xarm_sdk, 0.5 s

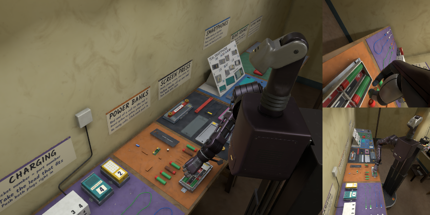R 240 -199 881, 36 -22 -91, 51 86 0, 0, tips 13 30 103, 14 50 103, 5 36 60, -8 34 54, -18 33 49. Base. Camera 276 568 1885, 10 -78 -62, -99 -15 2
arm.set_servo_cartesian([239.6, -199.4, 880.8, -180.0, 25.0, 149.1])
arm.set_gripper_position(5)
arm.move_thumb(13.3, 30.1, 102.8)
arm.move_index(14.0, 50.0, 103.4)
arm.move_middle(5.2, 36.3, 59.9)
arm.move_ring(-8.0, 34.1, 53.8)
arm.move_little(-17.7, 33.1, 48.6)
base.move(0.0, 0.0, 0.0)

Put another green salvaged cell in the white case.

arm.set_servo_cartesian([242.9, -202.1, 882.8, -180.0, 25.4, 149.3])
arm.set_gripper_position(215)
arm.move_thumb(12.8, 15.2, 104.4)
arm.move_index(12.6, 63.8, 105.3)
arm.move_middle(5.2, 36.4, 62.6)
arm.move_ring(-8.1, 34.2, 55.9)
arm.move_little(-17.6, 33.3, 49.8)
